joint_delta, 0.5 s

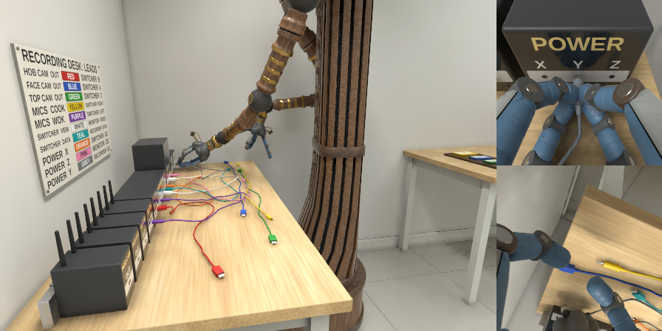R joints -14 -42 13 126 7 -60 -75, 350 -295 81, 42 0 -91, 18 98 9, 33, tips 0 -26 162, 146 0 158, 0 26 163, -146 0 157. L joints -30 25 -32 43 -57 -58 -121, 722 -119 42, 86 19 -47, 47 -62 63, 7, tips 0 11 177, 11 0 175, 2 -16 179, -15 2 178. Torso joints 599. Base. Camera 222 1488 436, 7 -97 -25, -100 -6 -3

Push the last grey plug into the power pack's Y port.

R500502500499500498500499t500500500i499500501m500499500r500500500 L500517501471501514510493t500488492i484500490m498524485r522497486 B500500500
